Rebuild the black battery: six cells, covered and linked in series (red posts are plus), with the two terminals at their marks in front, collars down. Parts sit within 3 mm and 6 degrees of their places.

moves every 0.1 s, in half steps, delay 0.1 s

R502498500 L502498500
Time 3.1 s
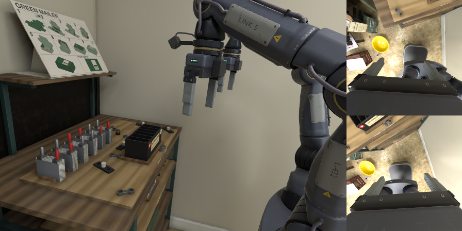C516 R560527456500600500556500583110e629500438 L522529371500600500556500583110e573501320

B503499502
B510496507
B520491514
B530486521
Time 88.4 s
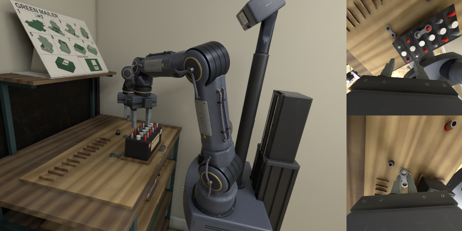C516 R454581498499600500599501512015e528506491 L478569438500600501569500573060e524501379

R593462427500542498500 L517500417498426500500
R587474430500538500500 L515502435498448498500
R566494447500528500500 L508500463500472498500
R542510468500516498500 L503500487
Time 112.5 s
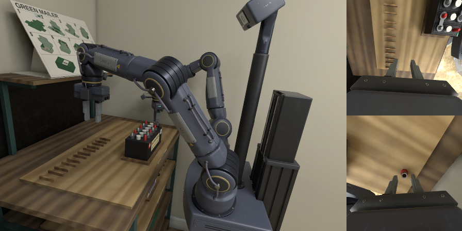C516 R486598539500600500470500595036e552502516 L435562425500600501598500479034e500512381

hold
hold
hold
R500514500
R500528500
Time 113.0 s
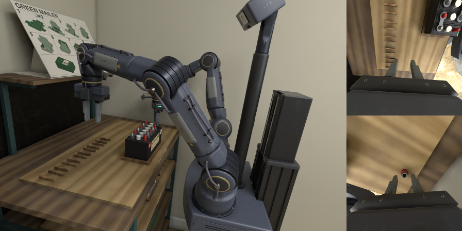C516 R486598539500600500470500595036e552502516 L435562425500600501598500479034e500513381

R500532500
R502524500500500500473
R504512499
R502504500
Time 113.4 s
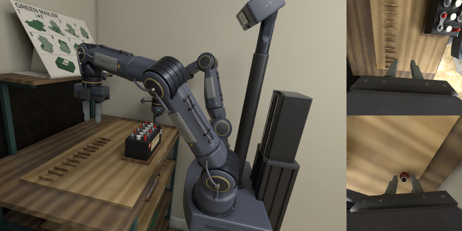C516 R486603539500600500470500595036e548503516 L435562425500600501598500479034e500513381

hold
hold
R502498498
hold
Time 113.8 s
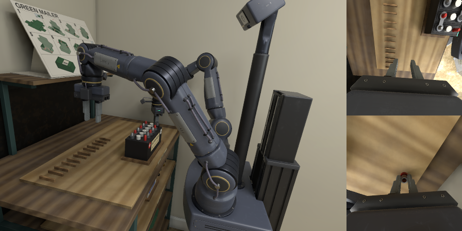C516 R486604539500600500470500595017e548503516 L435562425500600501598500479034e500512381

hold
R502494500
R501474496
R501450487
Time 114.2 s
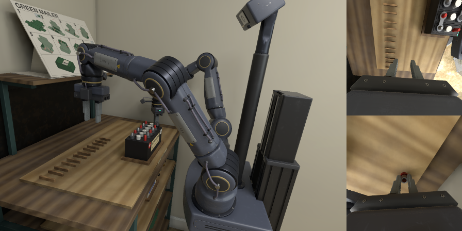C516 R486603539500600500470500595017e548503516 L435562425500600501598500479034e500513381

R500426463
R499416439
R496416413
R496426396
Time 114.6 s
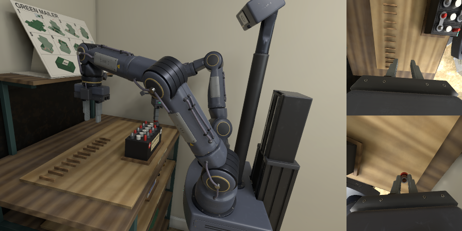C516 R486591532500600500470500595017e556501515 L435562425500600501598500479034e500512381

R496438388
R495446384
R497452380
R496458378
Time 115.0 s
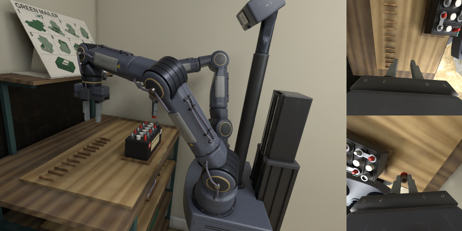C516 R485576507500600501470499595017e561499513 L435562425500600501598500479034e500513381

R496462376
R496468376
R495474374
R495480374e466496448
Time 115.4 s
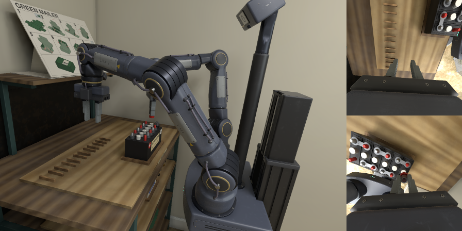C516 R484568481500600501470499595017e558499508 L435562425500600501598500479034e500513381

R495486374
R497492372
R496506378
R496520388
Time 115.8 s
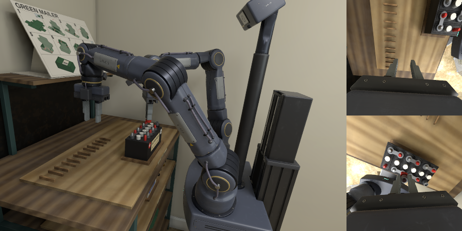C516 R482566455500600501470500595017e550498497 L435562425500600501598500479034e500512381

R498532423
R499536457
R501524485
hold
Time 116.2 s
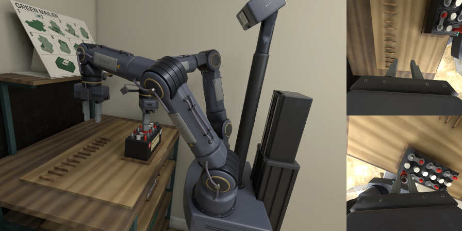C516 R482573441500600500470500595017e544500487 L435562425500600501598500479034e500512381

R502500502
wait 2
R502498502
hold
R503498503
hold
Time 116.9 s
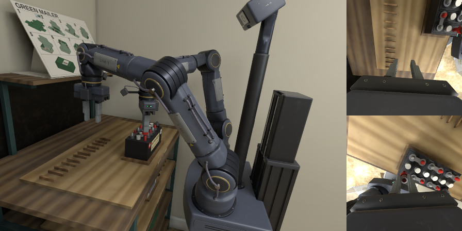C516 R482573441500600500470500595017e544500487 L435562425500600501598500479034e500512381

R502498502
hold
hold
R504504499
R504510499
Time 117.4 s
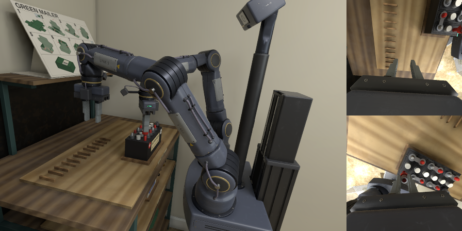C516 R482573441500600500470500595017e544500487 L435562425500600501598500479034e500512381

R504518499
R502526502
R502530502
R502526502
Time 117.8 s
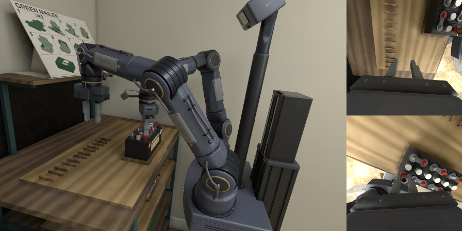C516 R482578441500600500470500595017e543500486 L435562425500600501598500479034e500512381

hold
R502504500
hold
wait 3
R502500502500500502510
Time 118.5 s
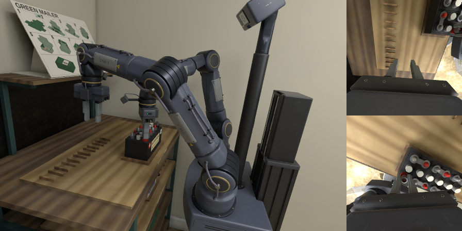C516 R482580441500600500470500595017e543500486 L435562425500600501598500479034e500512381

R502500502500500502508
hold
hold
hold
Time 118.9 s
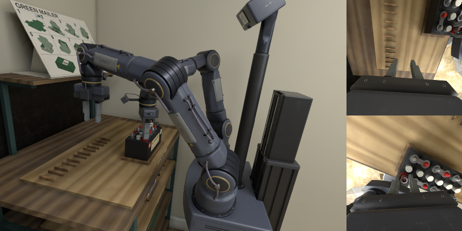C516 R482580441499600500470500595024e543500486 L435562425500600501598500479034e500512381

hold
R502486502
R502466502
R503448516
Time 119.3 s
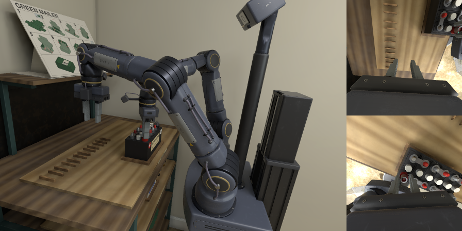C516 R482579441499600500470499595025e543500486 L435562425500600501598500479034e500513381

R509438541
R511438571500500500535
R512442596
R514450612
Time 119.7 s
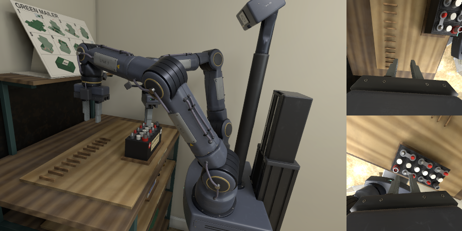C516 R483567451499600500470500595025e548499492 L435562425500600501598500479034e500512381

R517456615
R518464613
R516470611
R514476595
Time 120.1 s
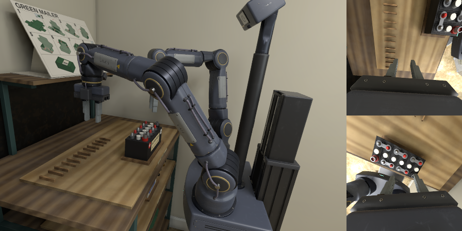C516 R486559474499600500470500595059e557498505 L435562425500600501598500479034e500513381

R511482569
R507490541
hold
hold
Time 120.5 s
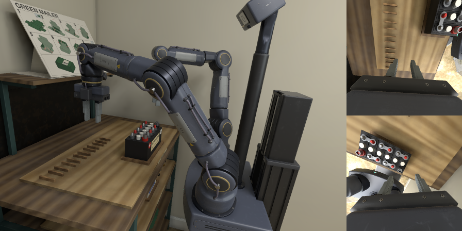C516 R488556487499600500470500595060e563499510 L435562425500600501598500479034e500513381

R502498498
R502498500
hold
hold
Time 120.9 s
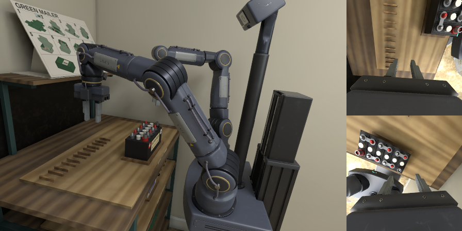C516 R487555487499600500470500595060e563499511 L435562425500600501598500479034e500513381

hold
hold
hold
hold
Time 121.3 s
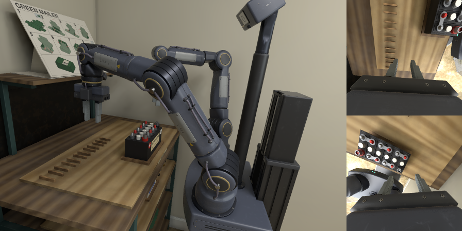C516 R488555487499600500470500595060e563499511 L435562425500600501598500479034e500513381

hold
hold
hold
hold
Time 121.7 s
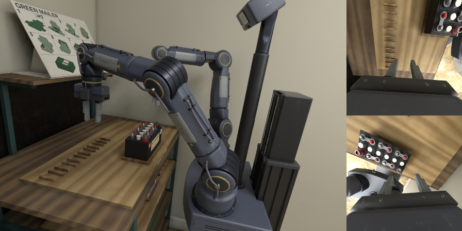C516 R488555487499600500470500595060e563499511 L435562425500600501598500479034e500513381

done
